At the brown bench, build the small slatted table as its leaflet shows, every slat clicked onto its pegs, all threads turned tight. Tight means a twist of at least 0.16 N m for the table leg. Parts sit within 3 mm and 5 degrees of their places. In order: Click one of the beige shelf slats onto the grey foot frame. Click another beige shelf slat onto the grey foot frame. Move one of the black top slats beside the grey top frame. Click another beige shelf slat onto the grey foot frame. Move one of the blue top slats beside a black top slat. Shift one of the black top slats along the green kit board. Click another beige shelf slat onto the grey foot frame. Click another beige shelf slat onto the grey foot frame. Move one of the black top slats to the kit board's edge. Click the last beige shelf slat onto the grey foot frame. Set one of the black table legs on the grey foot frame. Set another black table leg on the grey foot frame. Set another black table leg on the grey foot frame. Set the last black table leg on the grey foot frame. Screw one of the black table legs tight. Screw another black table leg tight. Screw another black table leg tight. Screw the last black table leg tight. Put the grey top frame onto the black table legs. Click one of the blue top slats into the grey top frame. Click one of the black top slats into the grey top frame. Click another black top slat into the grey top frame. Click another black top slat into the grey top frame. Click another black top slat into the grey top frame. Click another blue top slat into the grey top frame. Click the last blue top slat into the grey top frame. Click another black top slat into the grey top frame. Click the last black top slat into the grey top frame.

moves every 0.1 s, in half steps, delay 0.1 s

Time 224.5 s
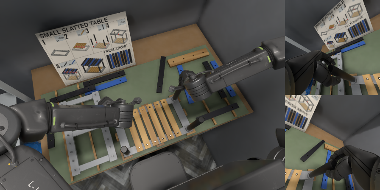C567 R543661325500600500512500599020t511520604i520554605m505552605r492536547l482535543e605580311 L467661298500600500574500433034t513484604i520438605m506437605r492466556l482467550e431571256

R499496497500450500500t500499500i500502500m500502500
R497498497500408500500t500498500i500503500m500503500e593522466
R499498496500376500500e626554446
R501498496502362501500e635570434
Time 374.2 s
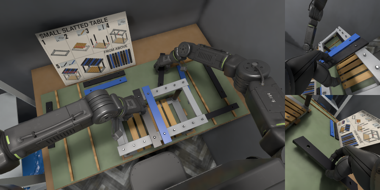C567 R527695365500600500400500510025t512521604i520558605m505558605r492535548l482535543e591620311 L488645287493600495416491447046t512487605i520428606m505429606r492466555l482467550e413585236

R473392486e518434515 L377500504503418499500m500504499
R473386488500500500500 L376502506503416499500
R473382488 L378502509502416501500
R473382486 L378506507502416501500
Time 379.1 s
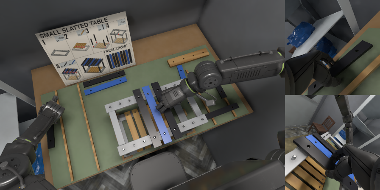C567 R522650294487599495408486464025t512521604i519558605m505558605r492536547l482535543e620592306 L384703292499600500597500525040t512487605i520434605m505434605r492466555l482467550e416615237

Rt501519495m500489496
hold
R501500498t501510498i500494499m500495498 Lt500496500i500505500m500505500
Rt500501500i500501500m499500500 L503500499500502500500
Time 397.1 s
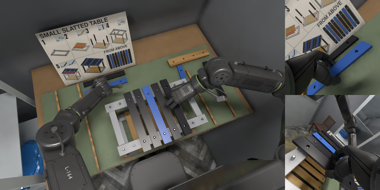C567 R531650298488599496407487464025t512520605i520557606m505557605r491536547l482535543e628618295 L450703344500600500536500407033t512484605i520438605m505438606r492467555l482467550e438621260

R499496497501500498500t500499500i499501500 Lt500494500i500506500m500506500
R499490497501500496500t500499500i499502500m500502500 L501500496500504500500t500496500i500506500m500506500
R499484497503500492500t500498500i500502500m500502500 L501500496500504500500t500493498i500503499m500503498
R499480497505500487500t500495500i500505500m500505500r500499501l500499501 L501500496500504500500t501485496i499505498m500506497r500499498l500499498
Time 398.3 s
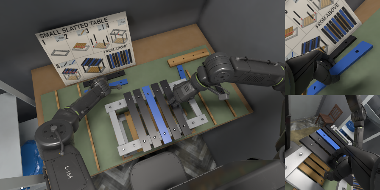C567 R536647300509600503406510466036t512515605i519564606m505564606r492533554l482533549e625613300 L450704344500600500531500405025t513479605i520442605m506442605r492467550l482467545e437619260

R501520498
R501520498
R501524498 Lr500499499l500499499
Ri500502500m500502500
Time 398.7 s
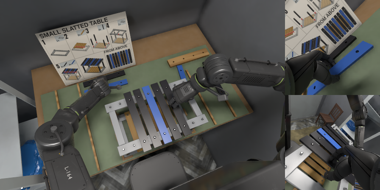C567 R536648299509600504406510466034t512515605i520562605m505562605r492533555l482533550e626612300 L450703343500600500531500405025t513479604i521442605m506442605r492467549l482466544e437619260

hold
Ri501504501m500504501
Rm501505502 Lm499510496r499499499
Ri501505502m501506502
hold
Ri501506503m500507503
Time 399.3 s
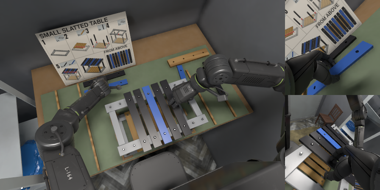C567 R536649299508600503406509466033t512515605i520561604m505561604r492533555l482533550e626612299 L450704343500600500531500405025t513479604i520442605m505442605r491465547l482465543e437619260

R504522499i501507503
R504524499m500508503
R504526499i501507502
Ri501508502m500508502
hold
Ri501509502m501509502
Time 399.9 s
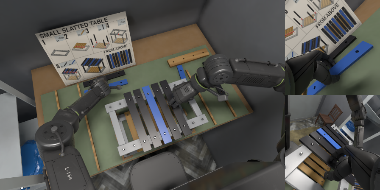C567 R536649299508600503406508466034t512515605i520561605m505562605r492533555l482533550e626612299 L450704343500600500531500405025t512479604i520442605m505442605r491465547l482465543e438619261

hold
Ri502510502
hold
Ri502510501m500508502
Ri502511501
R504526499t500499500i501512501m500509502 L500496500
R504512499t500498500i501514501m500510502 L500478500
R502496505i502514500m500510501 L502454501500504500500t503478493r500499499
R504484525i502514500 L504426501500512500500
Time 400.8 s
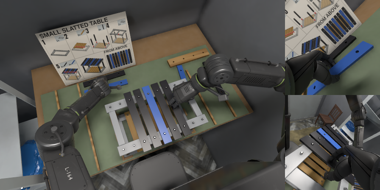C567 R536648300508600503406508466037t512514605i520563606m505565605r492533555l482533550e626612299 L450703343500600500531500405025t512479604i520442605m505442605r491465547l482465543e437619260

R506476549501502498500e495478509 L504402499500522500500
R509476580500504500500i499499500m500502501e497472509 L506374500500536500500
R514486601501506503500i499491500m500494500e495478509 L513350500500548500500
R517496617501506504500i499491500m500492499e490486511 L517336500500556500500
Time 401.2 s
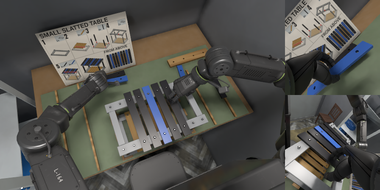C567 R537646307509600503406510467049t512513605i521576606m506574606r492533555l482533550e626610300 L450689344500600500521500402025t513479605i520442605m505442605r491464547l482465543e431610258

R521504623501508504500i499494500e482490515 L520332497500560500500
R525518624501508504500e482490515 L525334484500566500500
R530534617501508504500e480498514 L533342463501572498500
R537558603501508504500 L546368427501576498500
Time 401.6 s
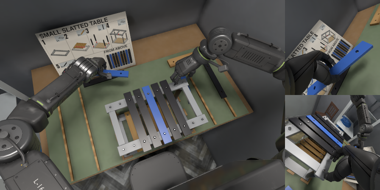C567 R540646327507600502405507470041t512513605i520566606m506566605r492533555l482533550e624607302 L454662344499600500489500401025t513479605i520442605m505442605r491464547l482465543e425594254

R544578584501508504500 L558400393499578497500
R548598562501508504500 L564438366498574499500
R550608544501508504500 L568466350498568499500e455496424
R551616529501508504500 L570488344498564499500e463502431
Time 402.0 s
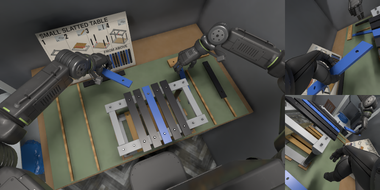C567 R546657342504600500403504474040t512513605i520566606m506566605r492533555l482533550e622610302 L462644330499600500449500414025t513479605i520442605m505442605r491464547l482465543e417588244

R550620520501508503500 L570496343498562499500e467504433
R550618516501506503500 L570500343498562499500e473508439
R546610515501506503500 L570500344498560499500e478510445
R537594509 L563504357498556499500e481512453
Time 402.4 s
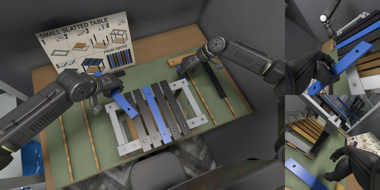C567 R555677347502600500402502478040t512513605i520566606m506566605r492533555l482533550e623617300 L473642305499600501422500438025t513479605i520442605m505442605r491464547l482465543e411588232

R528576506501504503500 L554506377498548499500e490510469
R518558502 L537516411496534499500e495512483
R510544502502502501500 L522526444496520499500e496510492
R504526501e488518498 L512524473e498512499
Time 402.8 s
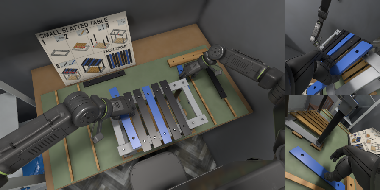C567 R560691349500600499402500481040t512513605i520566606m506566605r492533555l482533550e621623298 L483643284499600501408499462025t513479605i520442605m505442605r491464547l482465543e409589225

R501514498 L504514489499504497500e500508500
hold
hold
hold
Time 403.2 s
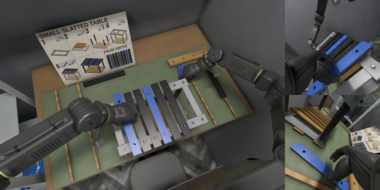C567 R560695349500600500402500481040t512513605i520566606m506566605r492533555l482533550e620625298 L484646281500600500406500466025t513479605i520442605m505442605r491464547l482465543e408591224

hold
R501518498 L501504498
R501536496 L501508498500502500500
R502550494 L501510498
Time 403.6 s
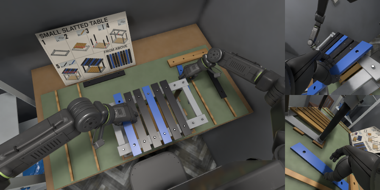C567 R560695349500600500402500481040t512513605i520566606m506566605r492533555l482533550e620625298 L484646281500600500406500466025t513479605i520442605m505442605r491464547l482465543e408591224

R501548496 L499508497
R501534496500502500500 L499508497501500496500
L497508497503500491500
L497510497505500485500
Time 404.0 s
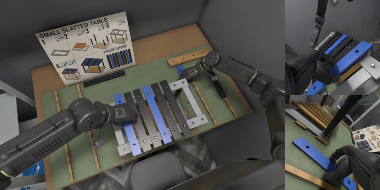C567 R561703349500600500402500481040t512513605i520566606m506566605r492533555l482533550e617629298 L484648281500600500406500467025t513479605i520442605m505442605r491464547l482465543e408592225

L495508496507500481500
hold
hold
L501500498501500496500
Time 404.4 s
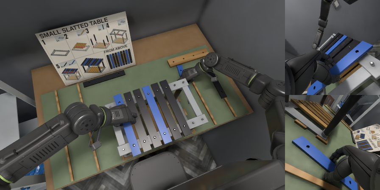C567 R561703349500600500402500482040t512513605i520566606m506566605r492533555l482533550e617630297 L483649281509600503406510467025t513479605i520442605m505442605r491464547l482465543e407595221

hold
hold
hold
R501498498500498500500t500504500i500494500m500495500 L501500496t501489498i499506499m500505499
